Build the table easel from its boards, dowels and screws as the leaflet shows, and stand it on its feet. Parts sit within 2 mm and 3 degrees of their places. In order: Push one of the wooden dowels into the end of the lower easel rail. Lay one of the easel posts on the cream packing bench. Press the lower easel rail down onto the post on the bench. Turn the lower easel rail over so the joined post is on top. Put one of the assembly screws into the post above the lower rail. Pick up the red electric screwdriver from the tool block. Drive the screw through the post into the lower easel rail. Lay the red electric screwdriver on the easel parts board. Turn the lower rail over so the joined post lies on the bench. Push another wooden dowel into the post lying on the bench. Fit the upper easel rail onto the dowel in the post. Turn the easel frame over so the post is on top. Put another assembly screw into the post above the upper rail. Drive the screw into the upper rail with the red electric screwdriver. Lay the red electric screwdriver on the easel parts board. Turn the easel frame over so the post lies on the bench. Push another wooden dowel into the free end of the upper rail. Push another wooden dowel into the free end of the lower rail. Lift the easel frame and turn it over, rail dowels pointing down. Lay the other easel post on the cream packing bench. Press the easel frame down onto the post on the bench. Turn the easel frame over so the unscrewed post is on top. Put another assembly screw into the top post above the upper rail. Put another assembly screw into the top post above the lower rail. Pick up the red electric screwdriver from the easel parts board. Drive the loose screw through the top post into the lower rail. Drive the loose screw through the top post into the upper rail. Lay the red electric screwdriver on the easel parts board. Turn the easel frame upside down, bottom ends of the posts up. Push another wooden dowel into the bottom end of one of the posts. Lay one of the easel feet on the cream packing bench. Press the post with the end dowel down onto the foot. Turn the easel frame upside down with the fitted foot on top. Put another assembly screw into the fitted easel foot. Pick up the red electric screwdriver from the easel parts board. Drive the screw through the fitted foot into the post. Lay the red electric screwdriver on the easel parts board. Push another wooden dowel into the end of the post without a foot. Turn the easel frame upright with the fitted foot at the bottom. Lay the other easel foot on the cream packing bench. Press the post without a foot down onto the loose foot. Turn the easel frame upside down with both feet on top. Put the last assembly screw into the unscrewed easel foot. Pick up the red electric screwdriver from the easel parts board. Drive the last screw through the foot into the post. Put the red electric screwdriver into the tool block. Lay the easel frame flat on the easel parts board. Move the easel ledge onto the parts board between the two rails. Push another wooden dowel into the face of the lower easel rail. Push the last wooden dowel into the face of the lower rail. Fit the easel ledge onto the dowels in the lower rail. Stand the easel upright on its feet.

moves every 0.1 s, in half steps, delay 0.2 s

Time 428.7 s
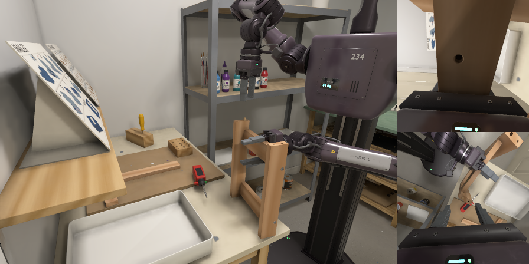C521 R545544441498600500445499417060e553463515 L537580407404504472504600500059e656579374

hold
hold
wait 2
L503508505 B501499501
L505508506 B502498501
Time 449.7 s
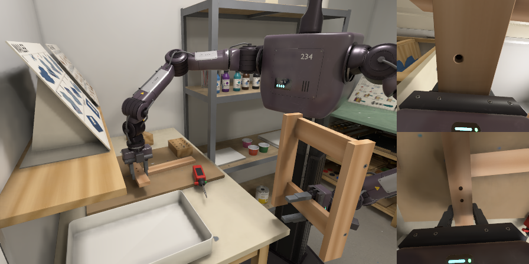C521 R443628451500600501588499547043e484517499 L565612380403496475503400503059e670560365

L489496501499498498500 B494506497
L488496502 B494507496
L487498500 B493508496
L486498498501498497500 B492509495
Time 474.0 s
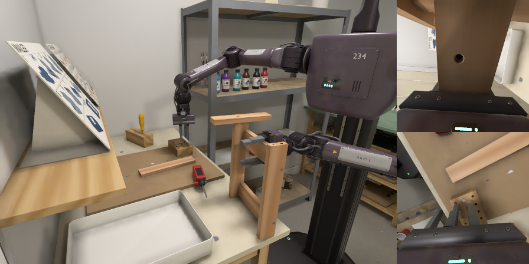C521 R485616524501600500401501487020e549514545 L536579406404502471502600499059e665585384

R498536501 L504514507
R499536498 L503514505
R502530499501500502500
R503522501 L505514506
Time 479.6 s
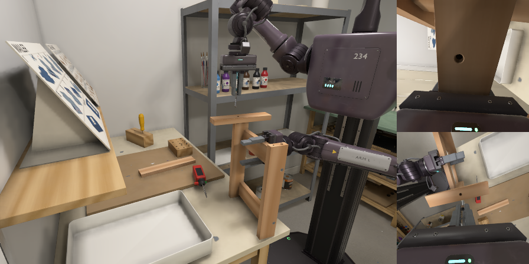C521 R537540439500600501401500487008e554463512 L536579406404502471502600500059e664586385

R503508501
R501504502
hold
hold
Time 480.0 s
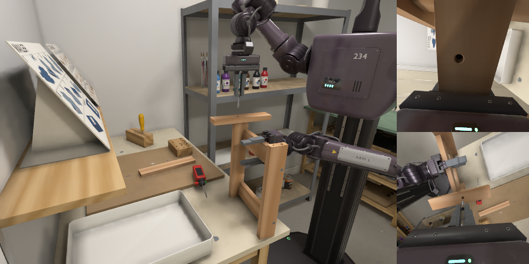C521 R538541438500600500401500487008e554463511 L536580406404503471503600501059e664585385

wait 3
R501500502
hold
hold
R501504502
R503508501498500501500
R504518503499500503500
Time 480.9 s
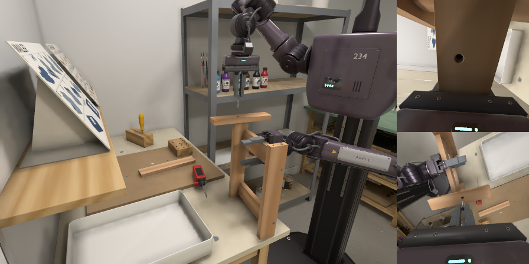C521 R538542438500600500401500487008e554463511 L536579406404502471502600500059e664585385

R504524503
R503526501
R503524501498500501500
R503522501
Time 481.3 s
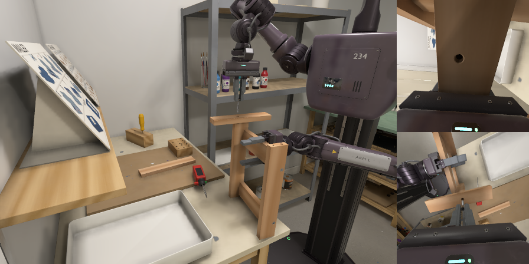C521 R538546438499600500401499487008e552465512 L536580406404503471502600500059e664585385

R503518501
R503516501
R503516501
R501512502
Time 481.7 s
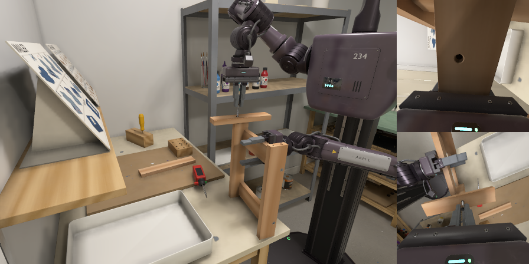C521 R538551438499600499401499487008e550467512 L536580406404503471502600500059e664585385

R501508502
R503504501
hold
hold
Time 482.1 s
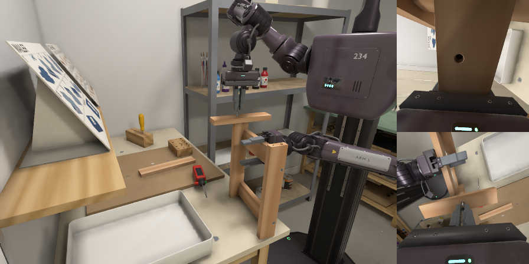C521 R538553438499600499401498487008e549468512 L536580406404503471503600501059e664585385

R503498501501500502514
hold
R501500502500500500500
R501500502
hold
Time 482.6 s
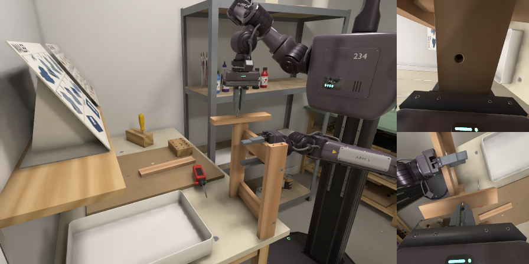C521 R538553438498600500401498487008e549468511 L536579406404502471502600500059e664585385

hold
R503496501
R503490501
R500482500
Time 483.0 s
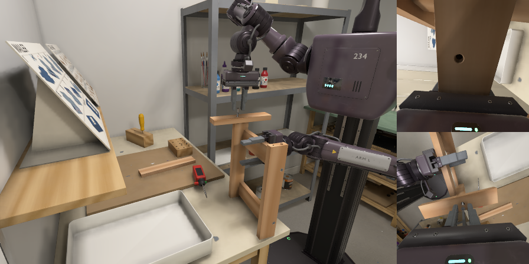C521 R538553438498600500401498487022e549468512 L536580406404503471503600500059e664585385

R499466503498496501500e514484502
R496448505496488500540
R489430508493478499540
R481420512489466501540
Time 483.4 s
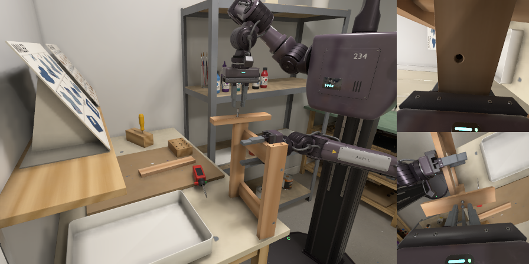C521 R538548438498600499401498484022e552465514 L536580406404503471503600501059e664585385

R473424514486456503540
R468436517481448503540e522498538
R466458518480444504537e512510539
R465484516481444508500e489534540
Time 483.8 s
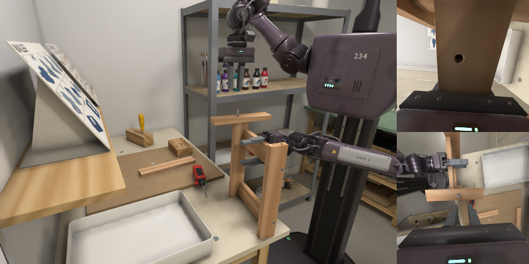C521 R532531441499599488410494458036e557464522 L536579406404502471502600500059e664585385

R463518515481446510500e471558540
R458544515481446512500e468572542
R458566515481446515500e470582543
R460580514479448516500e478588543
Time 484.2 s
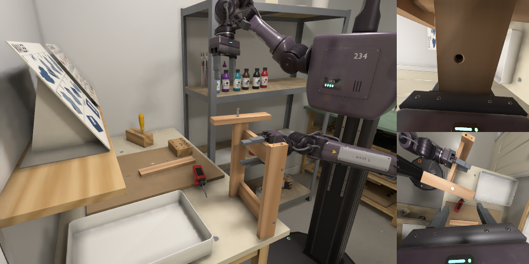C521 R524531444502596473435481426066e553475532 L536580406404503471502600500059e664585385

R462584513478450518500e486588541
R460584514477450521500e492584536
R460584514478450523500e495580530
R460584514478450523500e499570523
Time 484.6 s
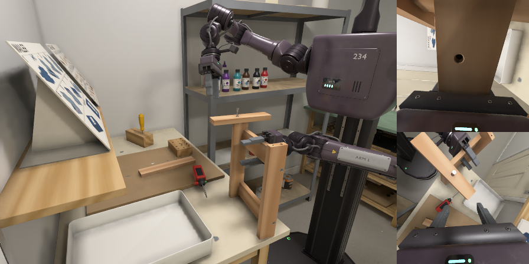C521 R514548447504591459472462412066e549494541 L536580406404503471503600501059e664586385

R458584515477450525500e502556517
R458582515476452528500e504540512
R460582514477454530500e499534507
R460582514476456533500e498522496
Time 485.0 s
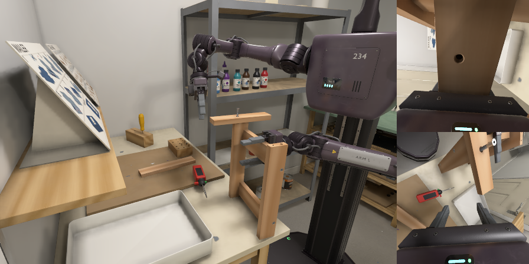C521 R504568450507584446513445417066e549507545 L536580406404503471503600501059e664585385

R460584514476458533500e490518494
R459580512475458534500
R459582512475458534500
R460580514474458536500
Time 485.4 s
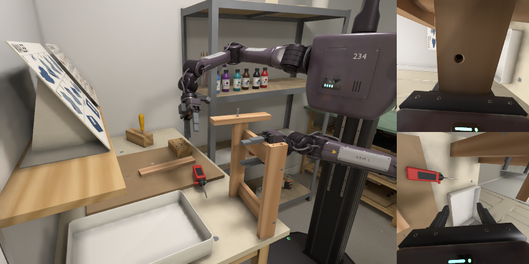C521 R495587453508575434551440439066e548512544 L536580406404503471503600501059e664586385

R470578516475460538500
R480572517473464539500
R499564523474466541500
R518556529472466542500
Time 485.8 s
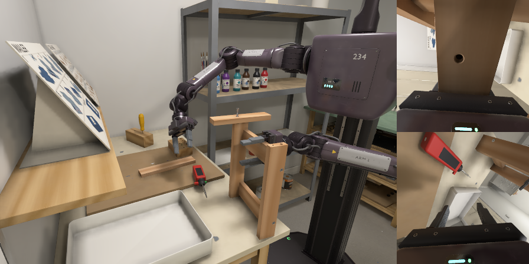C521 R486605457512564424581449470066e542518536 L536580406404503471503600501059e664586385

R538544534473468543500
R555536541473472543500
R562524540475476538500
R562520535479480534500
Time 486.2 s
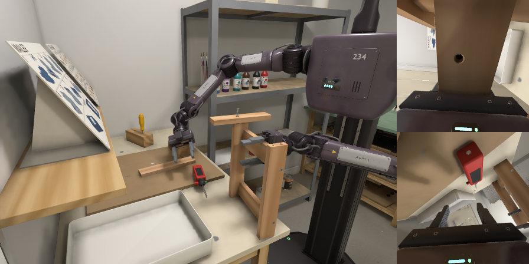C521 R491617464514551415597475501066e544526537 L536580406404503471503600501059e664586385

R546512523485486524500
R528506515491490514500
R513502507
R505498502498498501500
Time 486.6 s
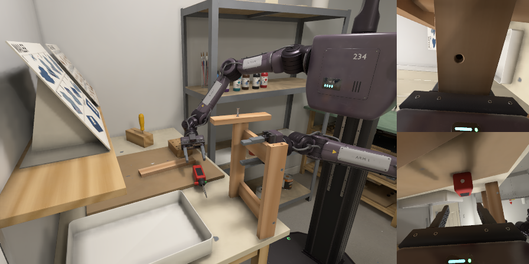C521 R502621472515542411599498516066e547530541 L536579406404502471502600500059e664586385

R504498498
hold
hold
hold
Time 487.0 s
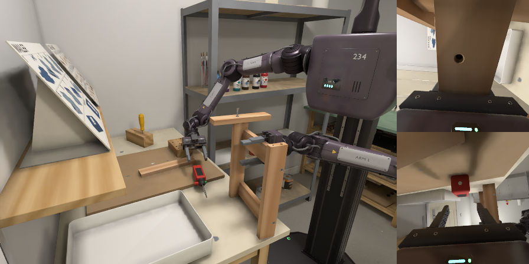C521 R503621472516541410598500518066e547530540 L536580406404503471503600501059e664586385

R502498499
R501498497
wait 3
R504504495
R504512491498500501500
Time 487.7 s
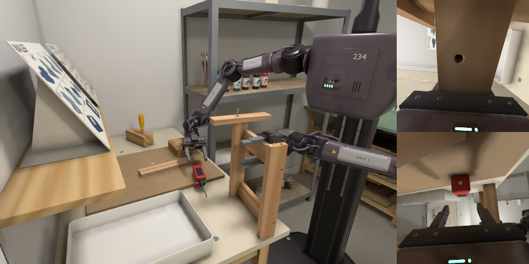C521 R502621472516541410598500518066e547530540 L536580406404503471503600501059e664586385

R505526484
R509538477
R507542471
R507542471
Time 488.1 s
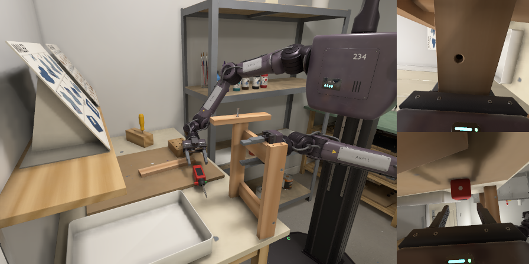C521 R503627468516540410598500518066e547536537 L536580406404503471503600501059e664586385

R508536476
R506528481
R502520487
R503512492
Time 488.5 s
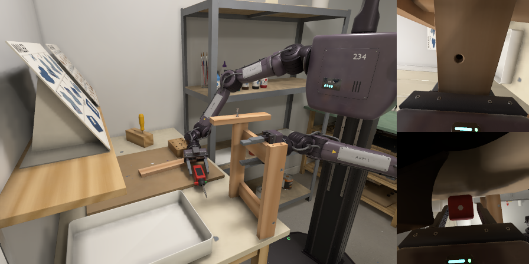C521 R504635463516540410598500518066e546543531 L536580406404503471503600501059e664586385

hold
hold
R503498501500500500460
R502498499500500500460
R502498499500500500460
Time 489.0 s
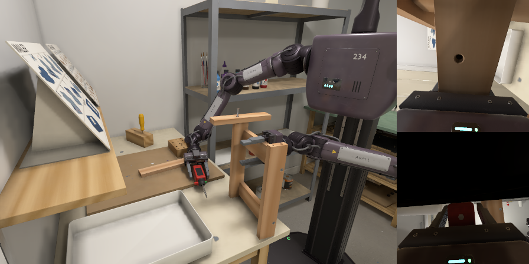C521 R505637462516540410598500518066e547545530 L536580406404503471503600501059e664586385

R502498499500500500460
R503498501500500500460
R504498500500500500490
R504498500500500500490
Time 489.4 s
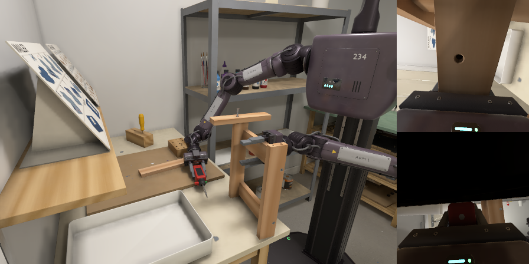C521 R504637462516540410598500518042e547545530 L536580406404503471503600501059e664586385

R503498501500500500490
hold
hold
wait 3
R503492501
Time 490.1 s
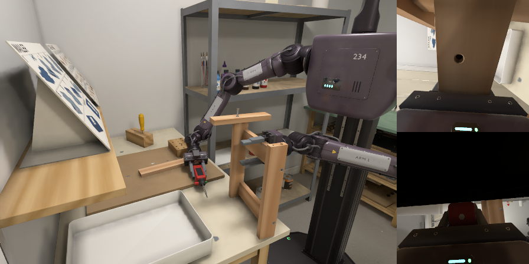C521 R504637462516540410598500518042e547545530 L536580406404503471503600501059e664586385

R503482501
R501462497
R501446497
R502430499500502496500
